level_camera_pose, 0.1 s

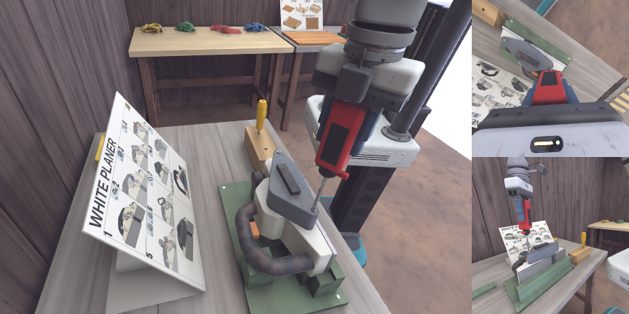R 163 208 307, -1 100 -1, 76 0 -65, 42. Base. Camera 537, 3 63 78, 100 -4 0
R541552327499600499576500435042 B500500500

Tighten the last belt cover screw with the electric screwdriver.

R540554327501600500575499434031
